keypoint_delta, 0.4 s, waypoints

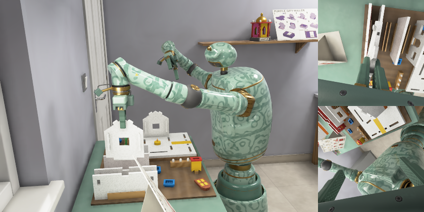R 80 289 1730, 13 66 -74, 37 65 66, 110. L -148 367 1036, 0 100 -2, 4 2 100, 7. Base. Camera 1479, -1 28 96, 100 3 0

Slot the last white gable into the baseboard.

R500500500 L521486552510501490490500505 B500500500
